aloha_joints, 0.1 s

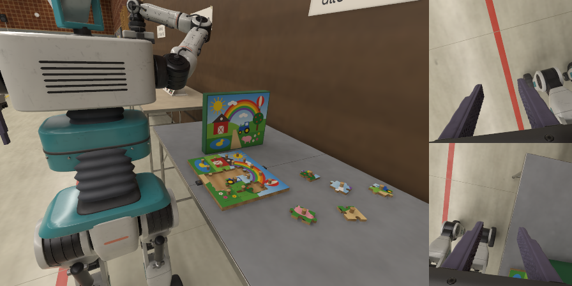R joints 125 39 -98 91 -62 104 51, 446 -198 357, 0 0 -100, 4 -100 0, 58. L joints 101 87 -102 132 90 -89 -142, 314 354 128, 0 0 -100, -12 -99 0, 58. Torso joints 326. Base. Camera -654 -37 458, 81 -42 -40, -44 -90 4
[1.766, 1.521, -1.786, 2.300, 1.564, -1.550, -2.482, 0.45, 2.188, 0.678, -1.709, 1.584, -1.083, 1.812, 0.895, 0.45, 0.326, 0.000, 0.000, 0.000]

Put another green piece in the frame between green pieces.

[1.767, 1.522, -1.786, 2.302, 1.563, -1.549, -2.482, 0.45, 2.188, 0.679, -1.709, 1.586, -1.083, 1.812, 0.896, 0.45, 0.326, -0.058, 0.000, 0.000]
